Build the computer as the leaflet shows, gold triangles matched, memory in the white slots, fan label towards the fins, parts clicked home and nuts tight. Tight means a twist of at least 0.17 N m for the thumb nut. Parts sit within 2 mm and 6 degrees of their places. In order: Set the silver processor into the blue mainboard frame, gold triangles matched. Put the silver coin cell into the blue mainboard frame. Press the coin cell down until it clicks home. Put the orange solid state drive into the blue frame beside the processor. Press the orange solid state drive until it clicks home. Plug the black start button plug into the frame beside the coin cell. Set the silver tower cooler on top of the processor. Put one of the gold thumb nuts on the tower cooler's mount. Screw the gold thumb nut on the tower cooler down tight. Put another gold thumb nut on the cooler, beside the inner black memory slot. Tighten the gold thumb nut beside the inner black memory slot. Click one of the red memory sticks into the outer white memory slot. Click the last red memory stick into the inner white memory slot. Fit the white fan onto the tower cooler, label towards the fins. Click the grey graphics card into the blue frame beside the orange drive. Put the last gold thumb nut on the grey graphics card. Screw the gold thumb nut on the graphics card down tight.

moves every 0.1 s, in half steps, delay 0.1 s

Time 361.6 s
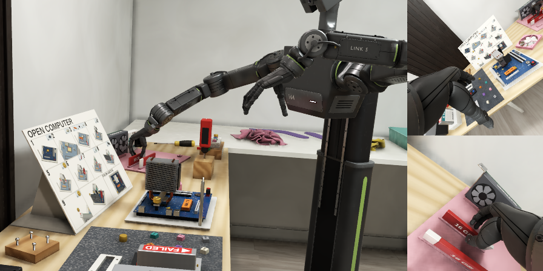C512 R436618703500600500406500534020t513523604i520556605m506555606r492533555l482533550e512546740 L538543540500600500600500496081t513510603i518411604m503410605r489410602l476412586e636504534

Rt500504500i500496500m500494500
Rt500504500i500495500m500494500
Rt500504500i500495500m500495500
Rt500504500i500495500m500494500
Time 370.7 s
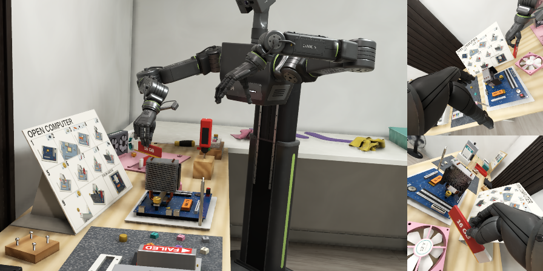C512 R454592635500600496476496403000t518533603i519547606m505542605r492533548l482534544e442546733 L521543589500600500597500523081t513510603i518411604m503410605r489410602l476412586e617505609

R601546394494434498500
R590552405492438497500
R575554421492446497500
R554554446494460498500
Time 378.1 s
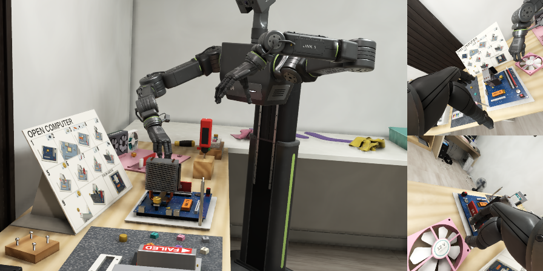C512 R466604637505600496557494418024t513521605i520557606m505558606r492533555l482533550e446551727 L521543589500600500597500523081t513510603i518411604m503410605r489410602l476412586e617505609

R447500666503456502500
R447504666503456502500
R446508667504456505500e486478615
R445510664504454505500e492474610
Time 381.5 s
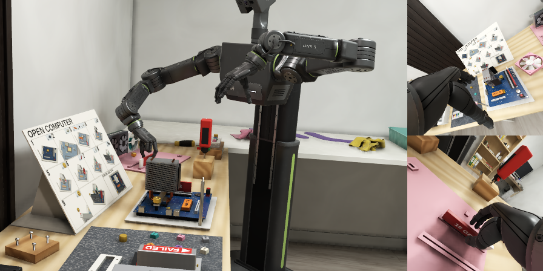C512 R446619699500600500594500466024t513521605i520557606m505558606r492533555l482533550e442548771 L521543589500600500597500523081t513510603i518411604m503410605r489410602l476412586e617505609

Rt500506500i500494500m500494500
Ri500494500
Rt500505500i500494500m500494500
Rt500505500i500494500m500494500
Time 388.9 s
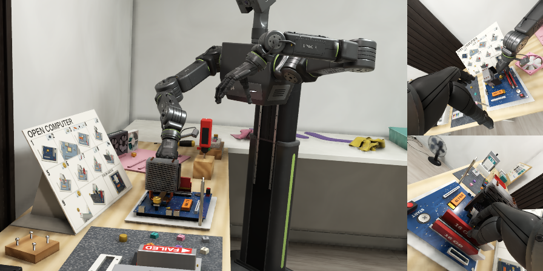C512 R475610604500600497490497401000t513533604i520545606m506545605r491534548l483532545e465553702 L521543589500600500597500523081t513510603i518411604m503410605r489410602l476412586e617505609

R502512504
R500512503
R500512503
R500510503
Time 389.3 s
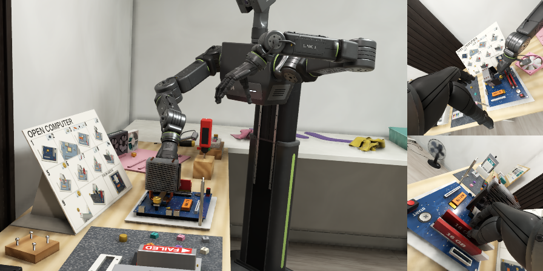C512 R476612605501600495491495401000t513533604i520545606m506545605r491534548l483532545e464554703 L521543589500600500597500523081t513510603i518411604m503410605r489410602l476412586e617504609

R500510503
R500510503
R500508503
hold
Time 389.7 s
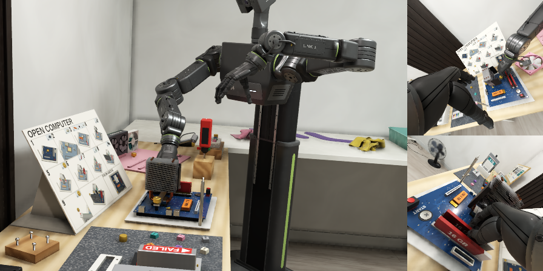C512 R476614605501600495491495401000t513533604i520545606m506545605r491534548l483532545e465555703 L521543589500600500597500523081t513510603i518411604m503410605r489410602l476412586e617504609

hold
hold
hold
hold
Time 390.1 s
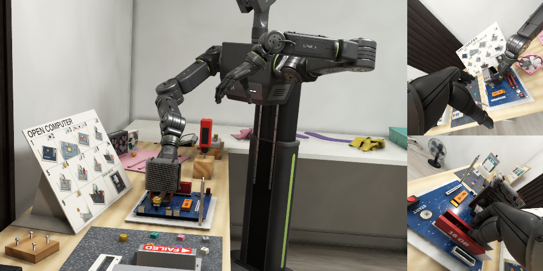C512 R476615605501600494491495401000t514533604i520545606m506545605r491534548l483532545e466555703 L521543589500600500597500523081t513510603i518411604m503410605r489410602l476412586e617504609

R500504503
R500510503
R502516504
R499520504
R499524504
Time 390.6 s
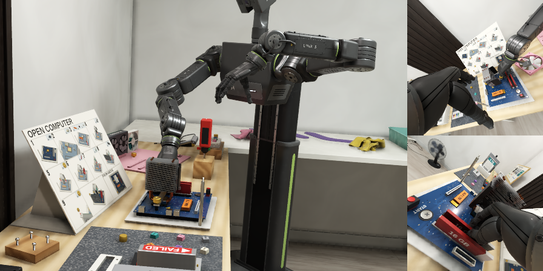C512 R476615604501600494491494401000t514533604i520545606m506545605r491534548l483532545e466555702 L521543589500600500597500523081t513510603i518411604m503410605r489410602l476412586e617504609

R499528504
R499528504
R499528504502500501500
R499530504
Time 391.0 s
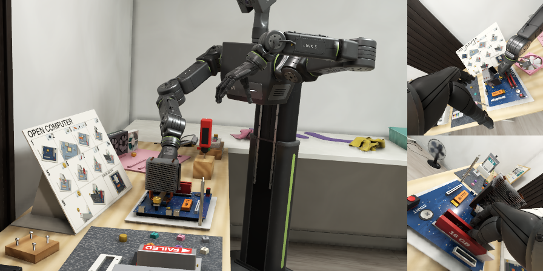C512 R476615604501600493491494401000t513533604i520545606m506545605r491534548l483532545e467555702 L521543589500600500597500523081t513510603i518411604m503410605r489410602l476412586e616504609

hold
R499530504
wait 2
R499518504500500500500t507541470i493476486m497478486
R499508504t503522490i497489495m499489494
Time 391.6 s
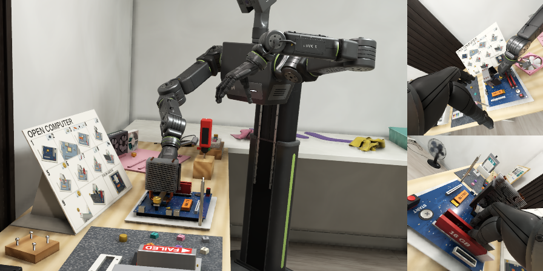C512 R476616604500600493491493401000t513533604i520545605m506545604r491534548l483532545e467555702 L521543589500600500597500523081t513510603i518411604m503410605r489410602l476412586e616504609

R498506503t500499500i500501500m500499500
Rm499501500
Rt499499500i500502500m498502500
R500508507499500502500t500498500i500502500m500503500
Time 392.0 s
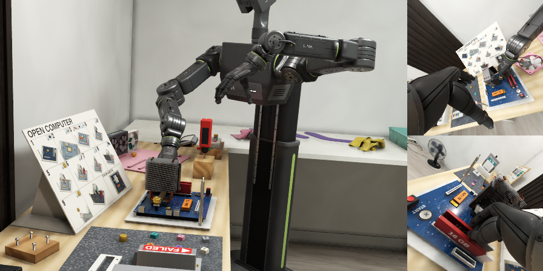C512 R476615604500600494491494401003t514531604i520546606m506546605r491534548l483532545e466555702 L521543589500600500597500523081t513510603i518411604m503410605r489410602l476412586e616504609

Rt500496500i500504500m500504500
Rt500495500i500505500m500506501r500500502l500500501
Rt499493500m500507501r500501504
Ri500502500m500509502r500499505l500501503
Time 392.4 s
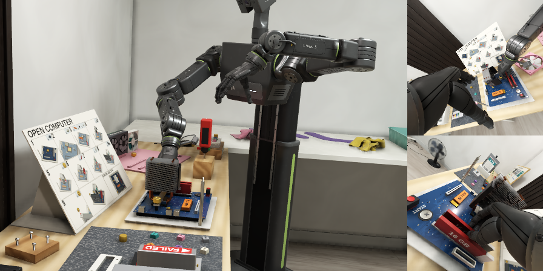C512 R476615604500600494491494401005t513531604i520551605m505547604r492534549l482532546e466555702 L521543589500600500597500523081t513510603i518411604m503410605r489410602l476412586e617504609

Rt499491501m500510502r500499503
R498506506m499511503r500499503l500500502
R498502506t499489502m499512504
R496500505t499488502m500513504l500500502
R495496506t500487502m500514504r500500501l500500501
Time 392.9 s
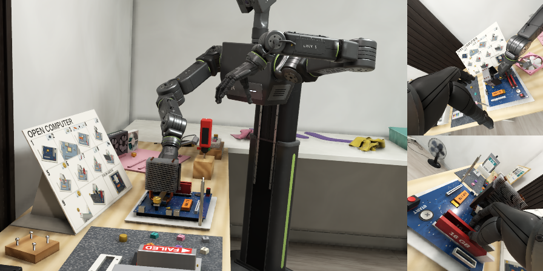C512 R476615604500600494491494401005t512532603i520552605m505547603r492533554l482532549e466555702 L521543589500600500597500523081t513510603i518411604m503410605r489410602l476412586e617504609

R495494506t500487502m500515504
R497490508t500486502m500516505
R498490506t499486502
R499488504m500510503
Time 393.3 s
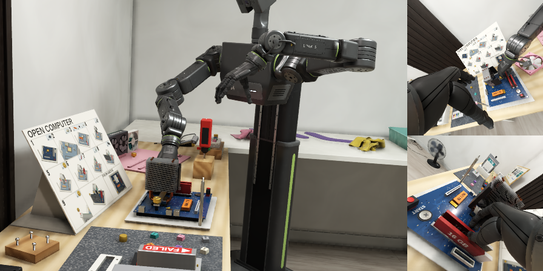C512 R476614604500600493491493401010t514530603i520552605m505555606r492533555l482532550e466555703 L521543589500600500597500523081t513510603i518411604m503410605r489410602l476412586e617504609

R499490504t499485502
Rt498486502m500506502
R501494506m501504501
Rt498486502m501503501
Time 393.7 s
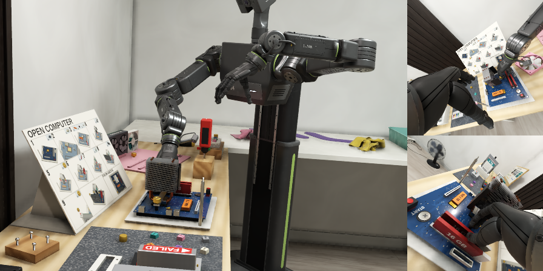C512 R476613604500600493491493401014t514528604i520552605m505557607r492533555l482532550e465555703 L521543588500600500597500523081t513510603i518411604m503410605r489410602l476412586e617504609

hold
Rm500502501
Rt497486502m500501500
R501490506m500499500
R501482506
R501460506m500498499
R500440507t498488501m500496499
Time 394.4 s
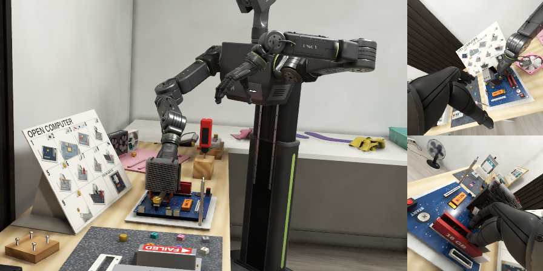C512 R476612604500600493491493401016t512525605i520552605m505556607r492533555l482532550e465555703 L521543588500600500597500523081t513510603i518411604m503410605r489410602l476412586e617504609

R499412504t500497500m500496499
R499394502t502509499
R500390500t502511499e474448495
R500402503t501509499e476450495
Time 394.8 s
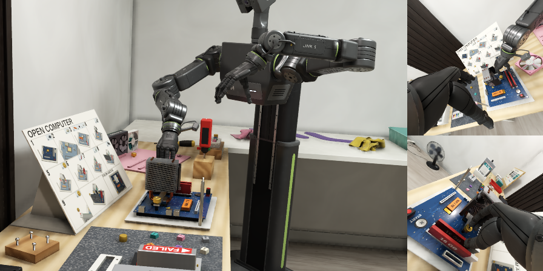C512 R475601604500600493491493401022t511517606i520552605m505552606r492533555l482532550e461550704 L521543589500600500597500523081t513510603i518411604m503410605r489410602l476412586e617504609

R500432503
R502462504
hold
hold
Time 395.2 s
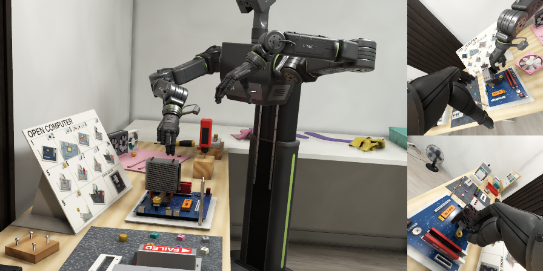C512 R476589604499600493491493401013t512526605i520552605m505552605r492533555l482532550e458544704 L521543589500600500597500523081t513510603i518411604m503410605r489410602l476412586e617505609

hold
hold
Rt500499500i500503500
Rt500486502i501518501m500510501r500501505l501500501
Rt499464498i500535497m500530499r499507523l501500513
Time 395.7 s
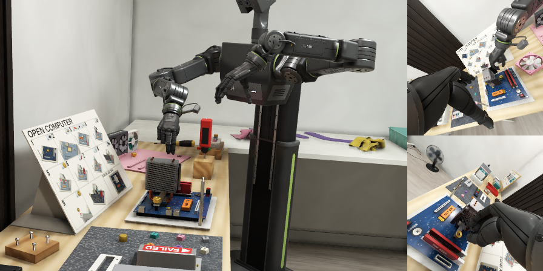C512 R476588604500600493491493401013t512526605i520552605m505552605r492533555l482532550e458544703 L521543589500600500597500523081t513510603i518411604m503410605r489410602l476412586e617505609

Rt500451489i498546489m499547492r496538541l497518534
Rt499457484i497539486m498547486r496570530l492551534
Rt500473485i497526486m498530487r499566512l491571508
Rt501488491m499515491l493555490
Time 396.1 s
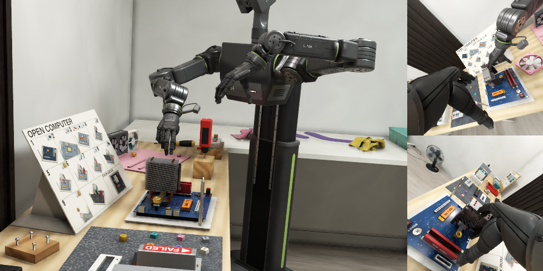C512 R476588604500600493491493401080t512481599i519598598m505595600r490565597l479547584e458544703 L521543589500600500597500523081t513510603i518411604m503410605r489410602l476412586e617505609

Rt501496496r501516492l499525485
Rr501508495l501508492
R495496516t500504503i500496504m500495504r500498503l503498502
R486494542500502500500t500504504r500497503
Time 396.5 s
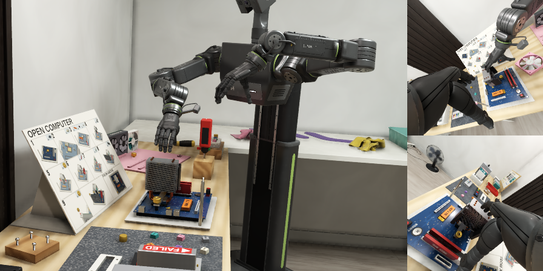C512 R476588604500600493491493401080t513469589i518610590m504610592r489608589l474602574e458544703 L521543589500600500597500523081t513510603i518411604m503410605r489410602l476412586e617505609

R472490579501504498500t500504504i500495504m500494504r500495504
R460484615503506500500t500503502i500494504m500495503r500496503
R449482642503508500500t500502502
R444480656503510500500t500502501e427494638
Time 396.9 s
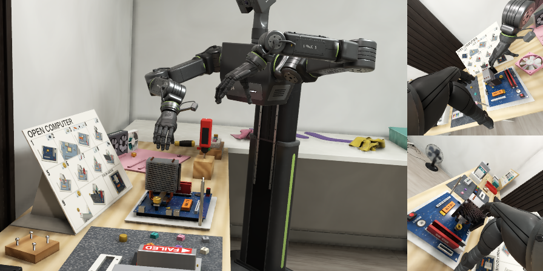C512 R472587613500600493490493401080t513473594i517604595m504604596r489604593l476599577e452545712 L521543589500600500597500523081t513510603i518411604m503410605r489410602l476412586e617505609

R443482660503510500500t500503502e437490646
R444484663503508500500t500508504i500495502m500497501e448484651
R444486663504508498500t500501500i500500501m500500501e460480655
R444486663504508498500t500506503i500497502m500499501e470472661
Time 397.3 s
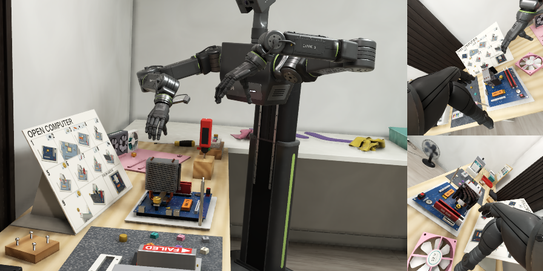C512 R463584637499600494484494401080t513477596i517600597m504601598r489602595l476599577e441544734 L521543589500600500597500523081t513510603i518411604m503410605r489410602l476412586e617505609

R444486663504508498500t500498499i500502499m500502500
R444486663503506500500
R444488663503506500500
R444490663503508500500
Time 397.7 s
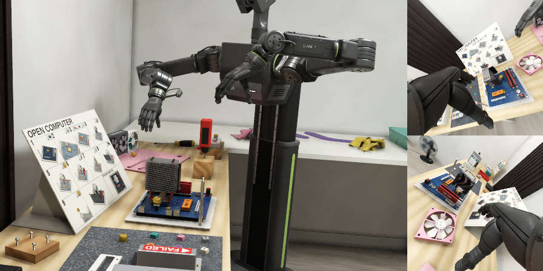C512 R454582662499600495480495402080t513479597i517600597m504602598r489602595l476599577e437539760 L521543589500600500597500523081t513510603i518411604m503410605r489410602l476412586e617505609

R444492663504508501500
R444494663504508501500
R444496663504508498500
R444498663504508498500
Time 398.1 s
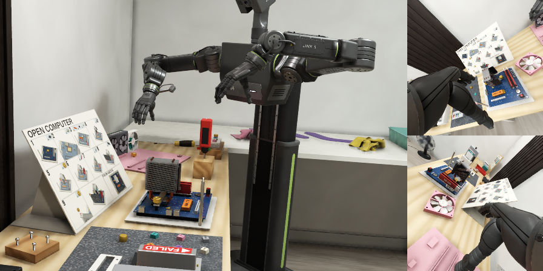C512 R445581687499600496476496403080t513478596i517601597m504602598r489602595l476599577e443531786 L521543589500600500597500523081t513510603i518411604m503410605r489410602l476412586e617505609

R444500663503508500500
R444504663503508500500
R443508660503508500500e593432589
R443514660503508500500e588440569
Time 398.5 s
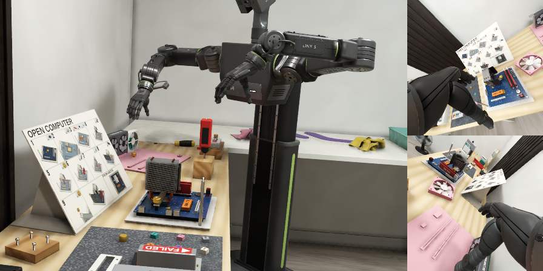C512 R437581713500600498473498404080t513478596i517601597m504602598r489602595l476599577e457519807 L521543589500600500597500523081t513510603i518411604m503410605r489410602l476412586e617505609

R443520658503508500500e580452556
R444530659503510500500e570466543
R450542645503510500500
R457552626
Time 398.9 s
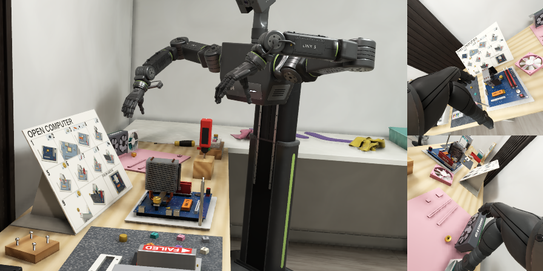C512 R428584738500600499468499405080t513478596i517601597m504602598r489602595l476599577e470511818 L521543589500600500597500523081t513510603i518411604m503410605r489410602l476412586e616505609

R468558594502506501500
R480558563
R489548534
R495530516
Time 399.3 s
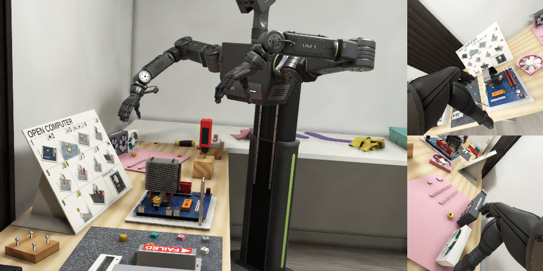C512 R422593754500600499465499406080t513478596i517601597m504602598r489602595l476599577e474511820 L521543589500600500597500523081t513510603i518411604m503410605r489410602l476412586e616505609

hold
R500504503502500501500
hold
hold
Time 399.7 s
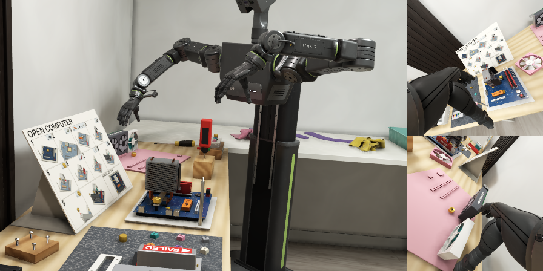C512 R421597756500600499464499407080t513478596i517601597m504602598r489602595l476599577e473512820 L521543589500600500597500523081t513510603i518411604m503410605r489410602l476412586e616505609

hold
R503512500
R502526497
R502542497
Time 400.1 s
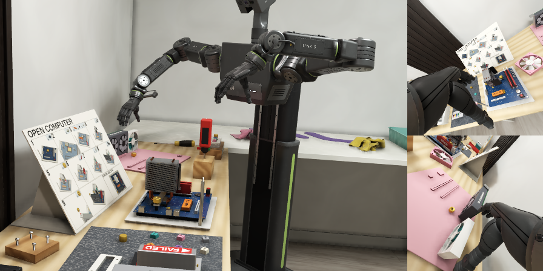C512 R421597756500600500464500407080t513478596i517601597m504602598r489602595l476599577e473512820 L521543589500600500597500523081t513510603i518411604m503410605r489410602l476412586e616505609

R501550498
R502550501
R502544501502500501500
R502532501
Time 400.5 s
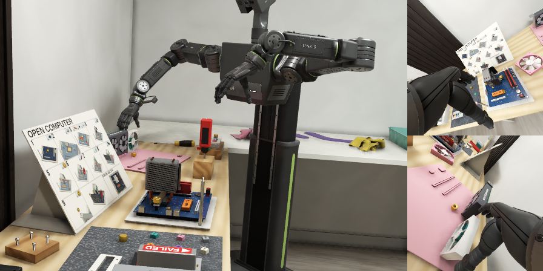C512 R421605756500600500464500407080t513478596i517601597m504602598r489602595l476599577e470515818 L521543589500600500597500523081t513510603i518411604m503410605r489410602l476412586e616505609

R502522501
hold
hold
hold
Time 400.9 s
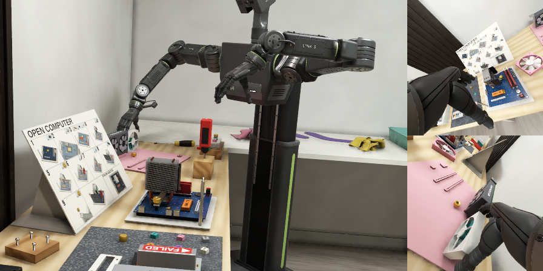C512 R421609756500600500464500407080t513478596i517601597m504602598r489602595l476599577e468517817 L521543589500600500597500523081t513510603i518411604m503410605r489410602l476412586e616505609

hold
hold
hold
R503500500
R504500498
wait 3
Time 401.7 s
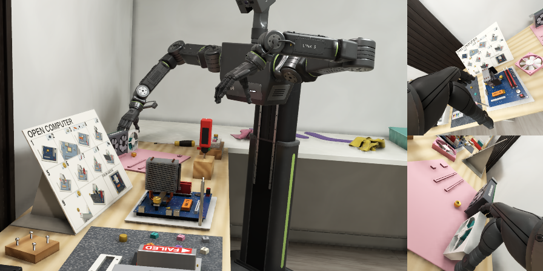C512 R421609756500600501464500407080t513478596i517601597m504602598r489602595l476599577e467517816 L521543589500600500597500523081t513510603i518411604m503410605r489410602l476412586e616505609

Rt500501501i500498501m500496502r500497502l500497502
Rt500505503i500496503m500494504r500495503l500495504
Rr500495503
Ri500497502m500495503r500495503l500495504
Ri500495503m500494503r500495503l500494505
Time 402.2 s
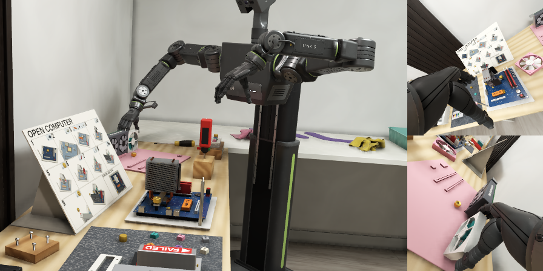C512 R421609756500600501464500407080t512482599i517597599m504597602r490597598l476594581e467517816 L521543589500600500597500523081t513510603i518411604m503410605r489410602l476412586e616505609

Rm500494503r500495503
Rt500502501i500496503m500495502r500495503l500496503
Rt500503501i500501499m500495501r500495502l501495503
Rt500504503m500495501r500495501
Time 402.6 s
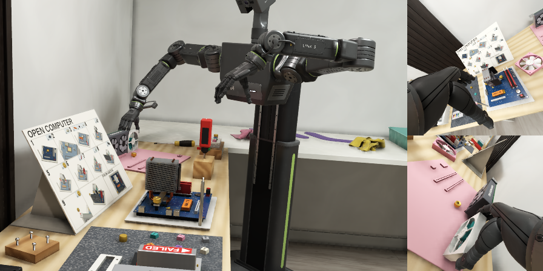C512 R421609756500600501464500407080t512484600i517595602m504590605r490591602l476589585e467517816 L521543589500600500597500523081t513510603i518411604m503410605r489410602l476412586e616505609

Rt500498499m500495500r500495500
Rt500508503i500493503m500497501r500496500
Rt501532505i500481506m500490501
Rt502553501i500471506m500485501
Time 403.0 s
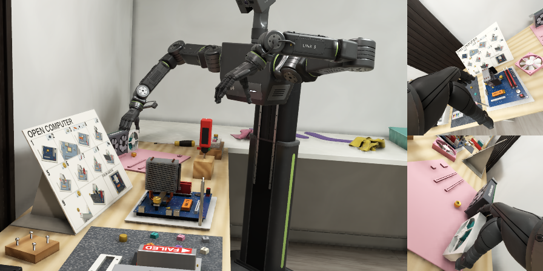C512 R421609756500600501464500407080t512484601i517592602m504588605r490585602l477585587e467517816 L521543589500600500597500523081t513510603i518411604m503410605r489410602l476412586e616505609

Rt503556496i499470504m500481500
Ri499469504m500479500
Rt502550495i499468504m500477500
hold
